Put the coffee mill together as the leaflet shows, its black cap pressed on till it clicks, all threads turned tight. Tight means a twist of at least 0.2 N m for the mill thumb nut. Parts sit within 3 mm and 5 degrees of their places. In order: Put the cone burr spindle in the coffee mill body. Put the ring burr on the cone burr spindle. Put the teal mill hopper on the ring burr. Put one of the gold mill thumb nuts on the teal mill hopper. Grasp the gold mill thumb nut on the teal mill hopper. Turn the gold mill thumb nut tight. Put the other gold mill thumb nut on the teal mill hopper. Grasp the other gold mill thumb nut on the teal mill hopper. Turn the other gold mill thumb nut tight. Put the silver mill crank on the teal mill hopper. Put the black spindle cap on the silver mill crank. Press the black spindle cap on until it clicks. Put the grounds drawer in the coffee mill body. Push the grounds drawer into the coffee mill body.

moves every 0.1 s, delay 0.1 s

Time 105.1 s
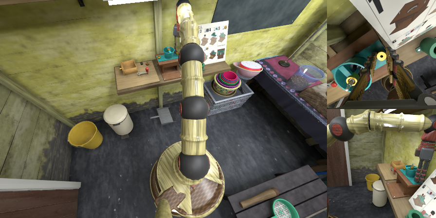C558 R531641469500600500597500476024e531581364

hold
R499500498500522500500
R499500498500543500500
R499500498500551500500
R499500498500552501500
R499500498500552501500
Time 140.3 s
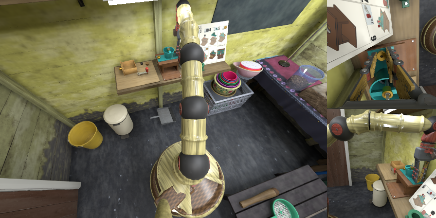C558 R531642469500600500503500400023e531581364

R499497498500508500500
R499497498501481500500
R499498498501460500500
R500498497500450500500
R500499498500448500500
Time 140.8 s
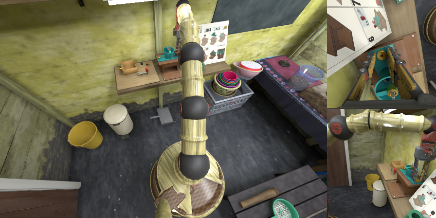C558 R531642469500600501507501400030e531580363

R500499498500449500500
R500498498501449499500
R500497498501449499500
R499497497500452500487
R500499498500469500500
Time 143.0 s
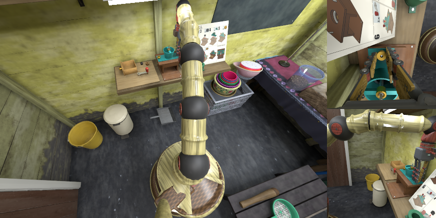C558 R531642469500600500531500405023e531580364

hold
R500499497
R500499497500497500500
R500498498500483500500
R499498498501467500500
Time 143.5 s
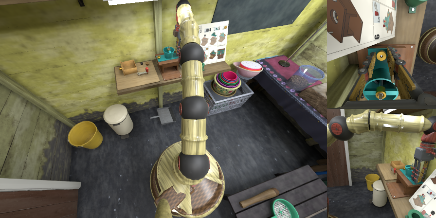C558 R531642469500600500533500406029e531580364

R499498498501460500500
R500497497500462500500
R500499498500476499500
R500499498
hold
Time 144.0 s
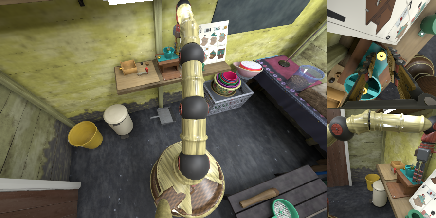C558 R531642469500600500580500441029e531581364

R500497497500500500470
hold
hold
hold
hold
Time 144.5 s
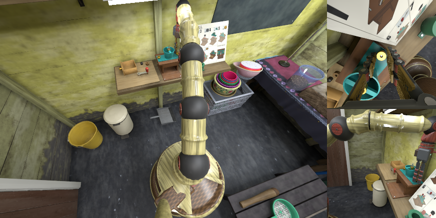C558 R531642469500600500581500442024e531580364

hold
R500498498501503500500
R500498498500517500500
R500498498500533501500
R500498498500540501500
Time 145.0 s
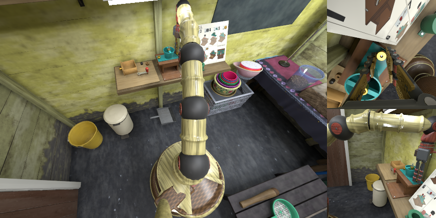C558 R531642469500600500579500438024e531580364

R500498497500542500500
R499498497500542500500
R500498498500538500500
R500498498500524500500
hold
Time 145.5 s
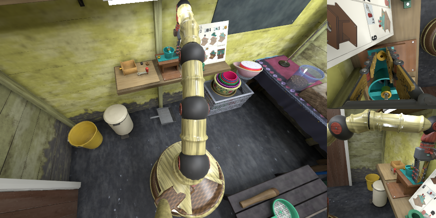C558 R531642469500600500510500401024e531580363

R499498497500502500500
hold
R499498497500500500510
R499498497500500500507
hold
hold
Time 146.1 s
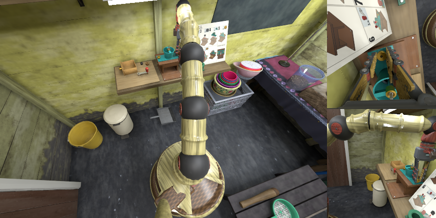C558 R531642469500600500502500400023e531580363

hold
hold
R500497499
R500490498
R501484496
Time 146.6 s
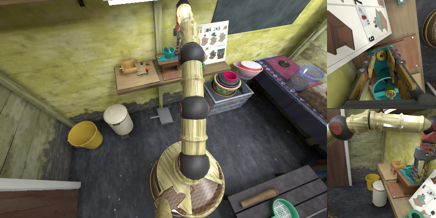C558 R531642469500600500502500400031e531580364

R504487489
R506494481501502501504
R501498473502510501500
R492498467503519502500
R479500464504530505500
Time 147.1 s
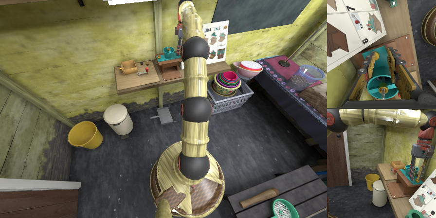C558 R532638462499600502496502400031e531569355

R470501464505540508500
R465502464503545511500
R464502464501545513500
R465502464497544515500
R465501465494543517500
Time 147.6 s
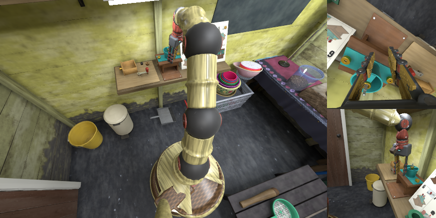C558 R516640444489599513430502429035e528548332

R463502472491543518500
R460504480488542518500
R456507493484540518500
R454509503481539518500
R453510510477538517500
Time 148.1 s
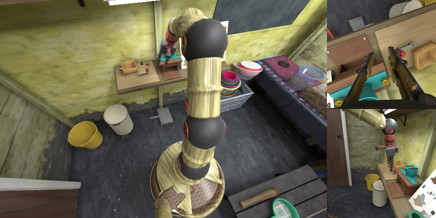C558 R498642433472595514404472495035e526544324

R453509511475537515500
R452509510472536512500
R453508509470534510500
R458507509471530508500
R464507508474525505500
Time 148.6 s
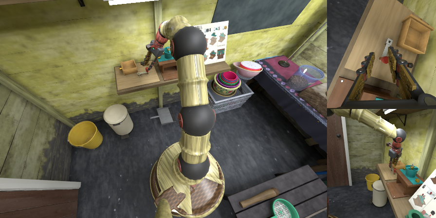C558 R470649438452588497443471577035e519556341

R472505506479519503500
R480502503484513501500
R490500501491507501500
hold
R500498499
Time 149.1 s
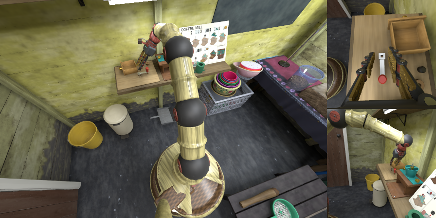C558 R457652441445582483472501596035e515567352

hold
hold
hold
hold
R500499500
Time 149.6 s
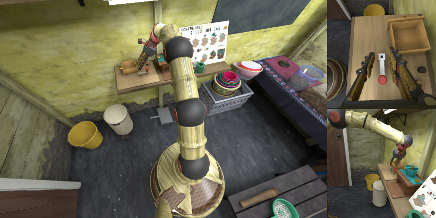C558 R457652441445582484472500596035e515567352

hold
hold
R499497498
hold
R503499499
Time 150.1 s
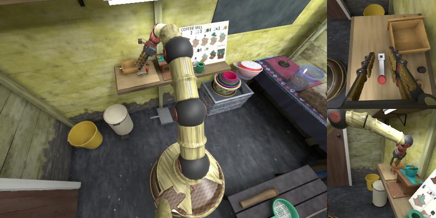C558 R457652441444582484472500596035e515568352

R509502501
R512508501
R510515501
R505519499
R499520498
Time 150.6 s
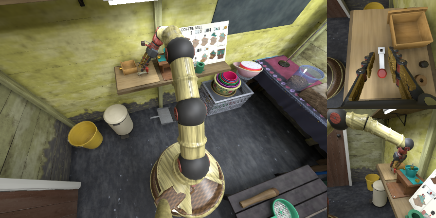C558 R461658443444581484472500596035e516569354

R497517497
R497512498
R498506498
hold
hold
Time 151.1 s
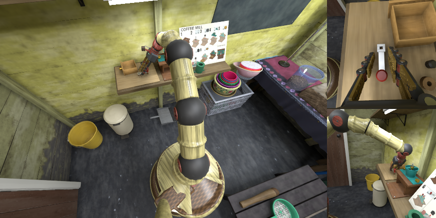C558 R460665442444582483472500596035e516572355

hold
hold
R500499499500500500465
hold
hold
hold
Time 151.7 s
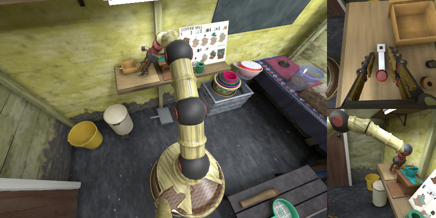C558 R460666442444581483472500596032e516572356

hold
hold
hold
hold
hold
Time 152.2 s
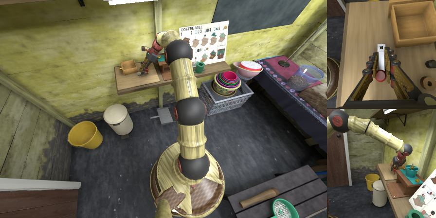C558 R460666442444582483472500596015e516572356

hold
hold
hold
R500497498
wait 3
R501489499500501500500
R503480499500504500500
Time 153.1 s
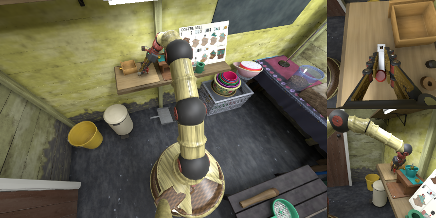C558 R460665442444581483472500596015e516572355

R511472500501511500500
R521468502501518500500
R530466505500526500500
R535466506499532499500
R537466506499534499500
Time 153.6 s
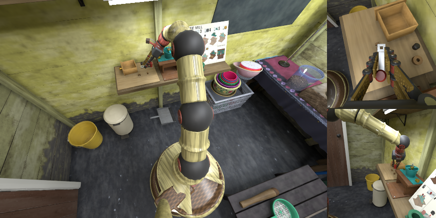C558 R471650444442581503505500600015e521559345

R538467506500534499500
R538467507500535499500
R538467507500535499500
R538466506500534499500
R538466506500534499500
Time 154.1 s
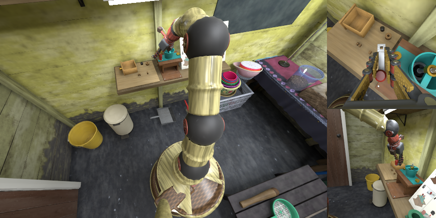C558 R491633448456582537565501576015e527543325

R538466506500535499500
R537468507500533499500
R531476511500524499500
R525487514500514499500
R517495514500506499500
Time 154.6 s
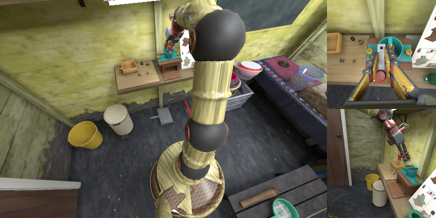C558 R511618453481582554595501532015e529536313

R510498510500502500500
R505497504
hold
hold
hold
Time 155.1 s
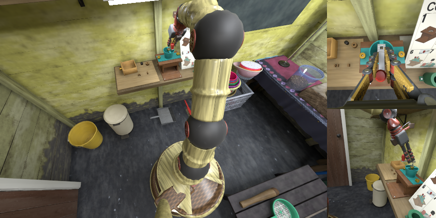C558 R515618457483582555596501529015e529537316

hold
R499500500501499499500
R499502500502498498500
R499503499
R500503499
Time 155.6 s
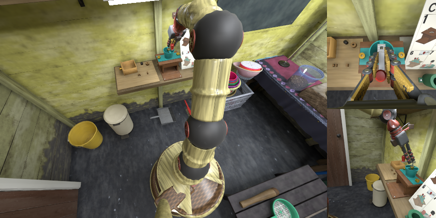C558 R514620457483581556595498531015e529537316

R500503499
R500503498
R500503498
R500503498
R500503499
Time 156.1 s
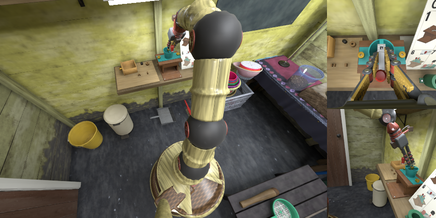C558 R514622457483581556595498531015e529537317

R500502499
R500502499
R500503498
R500503498
R500502498
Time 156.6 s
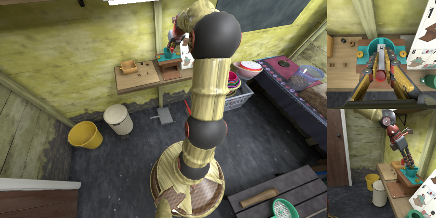C558 R514625457483581556595498531015e529538317

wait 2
R500498499
hold
R500498499500499500521
hold
R500498498
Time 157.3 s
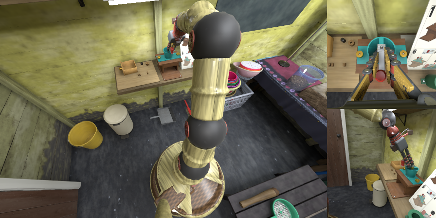C558 R515626457483581556595499531015e529538318

hold
hold
hold
R500497498
R500490495
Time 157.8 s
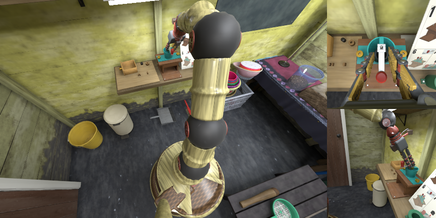C558 R515626457483581556595499531036e529538318

R501480491
R499471488500499500500
R493470488500497500500
R476488498500491500500
R459509510500486500500
